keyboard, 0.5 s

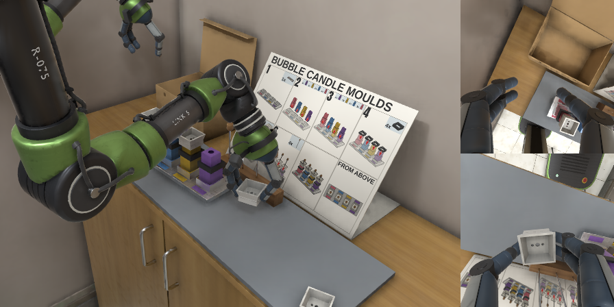R 61 572 752, 0 100 -1, -89 0 45, 36, tips 0 -26 145, 12 27 146, -12 27 146. L -219 437 1207, 12 97 23, 88 0 -47, 62, tips 0 40 145, 12 -39 147, -12 -39 146. Base. Camera 678, 2 54 84, 100 -3 0

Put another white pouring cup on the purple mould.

R> a64 r38 w95 q51 x15 thumb 0 -1 1 index 0 1 0 middle 0 1 0
